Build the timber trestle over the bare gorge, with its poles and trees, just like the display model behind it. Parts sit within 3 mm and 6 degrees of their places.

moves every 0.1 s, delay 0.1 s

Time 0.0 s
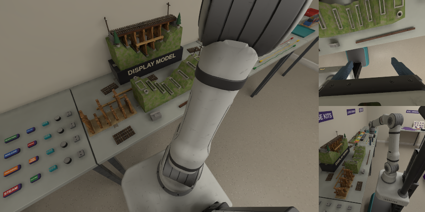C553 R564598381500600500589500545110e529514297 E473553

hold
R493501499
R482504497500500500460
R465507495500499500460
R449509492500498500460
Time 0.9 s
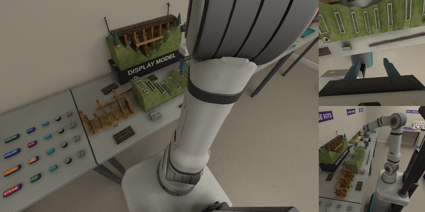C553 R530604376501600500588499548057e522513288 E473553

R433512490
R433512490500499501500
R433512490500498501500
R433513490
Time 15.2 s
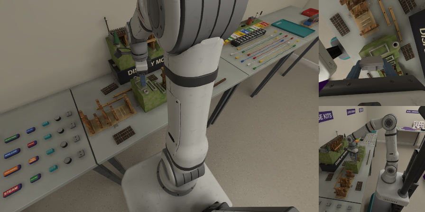C553 R481618378500600499468500595058e511516302 E473553

R492513511500481500500
R496514506500490500500
R499510502
R500503500
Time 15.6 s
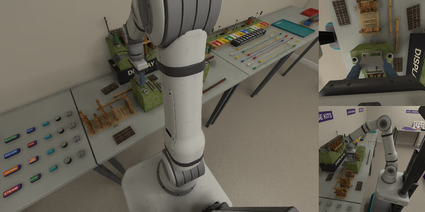C553 R478623382500600500447501585058e509517307 E473553

hold
hold
R500500500
R500502500
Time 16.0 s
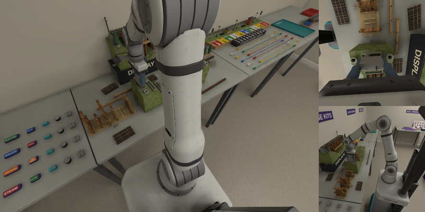C553 R478624382500600500446500584058e509518308 E473553

R499504500
R499506499
R499506499
R500506499
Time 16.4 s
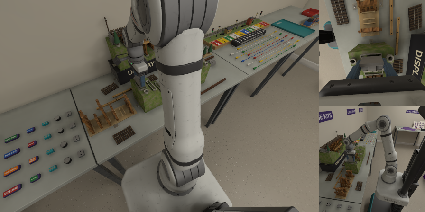C553 R478626382500600500446500584058e508518309 E473553

R500506500
R500506500
R500505500
R500505500
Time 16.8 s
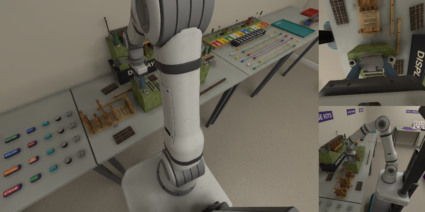C553 R478628382500600500446500584058e508518310 E473553

R500502500
hold
hold
R500501500500500501512
R500500500
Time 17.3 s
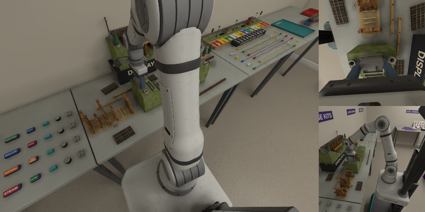C553 R478629382500600500446500584058e508518310 E473553

hold
R500499500501500500500
hold
hold
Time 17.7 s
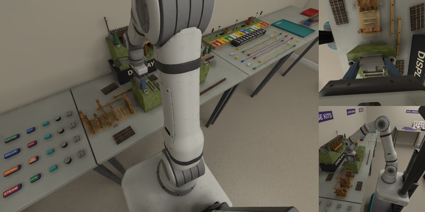C553 R478628382500600500446500584070e508518310 E473553

hold
hold
R500490500
R500479500
R498470498500502500500
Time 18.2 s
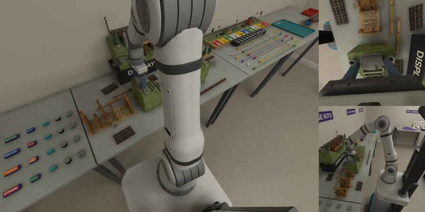C553 R478624382500600500446500584070e509518307 E473553

R494469495500505500460
R484475490500514500460
R474485483499524500460
R465496478499533500467
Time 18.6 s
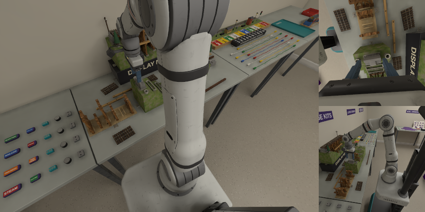C553 R472614378500600500463500593052e509516302 E473553

R461503475500537500500
R459508474500538500500
R459510473500539500500
R459512473499539500500
